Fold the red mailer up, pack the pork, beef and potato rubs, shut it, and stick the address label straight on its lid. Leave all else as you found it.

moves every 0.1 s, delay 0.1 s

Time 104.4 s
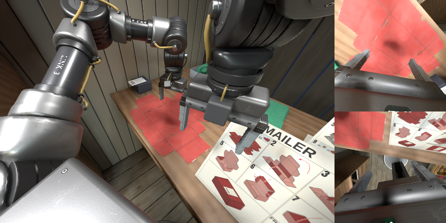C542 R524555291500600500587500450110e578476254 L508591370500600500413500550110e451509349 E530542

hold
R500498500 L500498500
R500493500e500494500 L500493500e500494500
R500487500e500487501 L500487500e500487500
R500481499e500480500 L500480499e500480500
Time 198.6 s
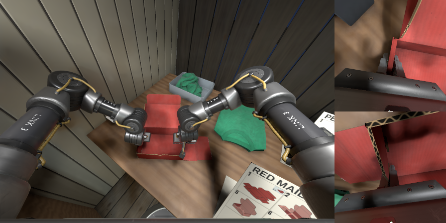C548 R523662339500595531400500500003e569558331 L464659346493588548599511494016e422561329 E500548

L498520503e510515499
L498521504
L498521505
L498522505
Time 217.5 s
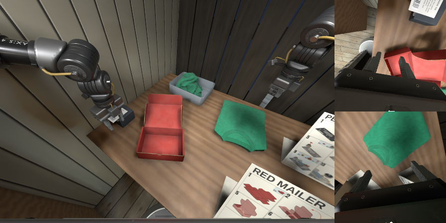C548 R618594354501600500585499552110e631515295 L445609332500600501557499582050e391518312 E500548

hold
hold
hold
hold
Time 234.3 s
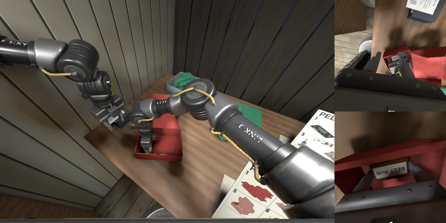C548 R476663334500600500504500600094e527563321 L445610332500600501557499582050e391518312 E500548

hold
R500501500500500500510
hold
hold
hold
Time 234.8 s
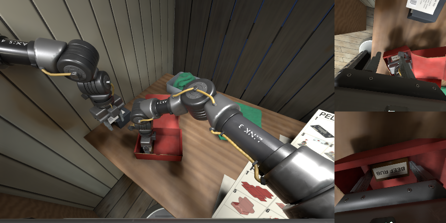C548 R476663334500600500504500600104e527563321 L445610332500600501557499582050e391518312 E500548

R500486500
R500463500
R501444501
R502436500
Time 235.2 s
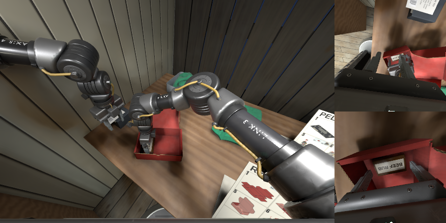C548 R476653334500600500504500600104e528558321 L445610332500600501557499582050e392518312 E500548

R511441500500502500500e518457506
R526454501500506500500e530462508
R543466503499509500500e542465509
R556470504499512500500e555469509
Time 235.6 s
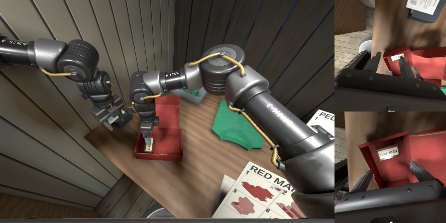C548 R483631335500600501510499600104e537541325 L445610332501600501557499582050e392518312 E500548

R562473504499513500500e560476507
R561475504500513500500e558472501
R559476504500512500500e556471496
R561475504499513499500e558474492
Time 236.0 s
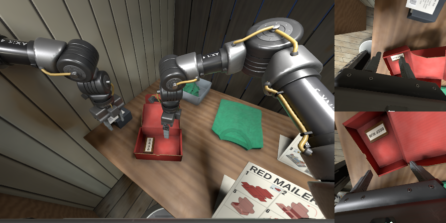C548 R510618337500600501529499596104e566525326 L445610332500600501557499582050e391518312 E500548

R561475504499513499500e558479489
R560476504499512499500
R558478504499512500500e552484483
R557479504500512500500e548478478
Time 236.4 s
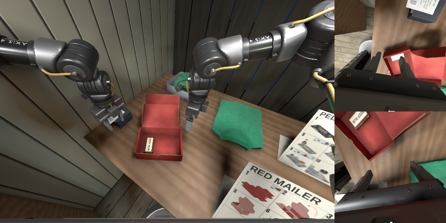C548 R535608339500600500546500589104e590517321 L445610332500600501557499582050e391518312 E500548

R559482504500513500500e547481475
R563486504500514499500e550490474
R564491504500514499500e549499474
R564492504500513500500e545501473
